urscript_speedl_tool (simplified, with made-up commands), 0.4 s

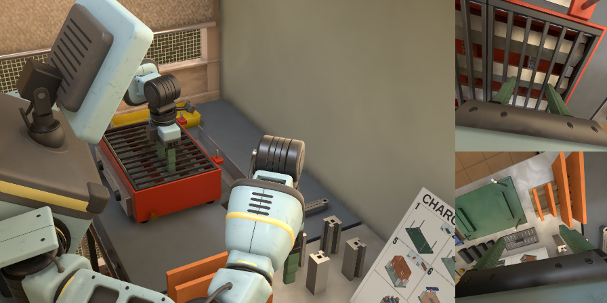R 88 701 776, 0 100 0, -37 0 93, 110. L -161 819 1278, 0 100 -1, 45 0 -89, 60. Base. Camera 943, 0 53 85, 100 0 0

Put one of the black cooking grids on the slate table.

right: speedl(in_tool([0.000, 0.000, 0.000, 0.00, 0.00, 0.00]), a=5)
right: rq_move(0)
left: speedl(in_tool([-0.005, 0.062, -0.123, 0.00, 0.00, 0.00]), a=5)
left: rq_move(140)
set_base([0.000, 0.000, 0.000])
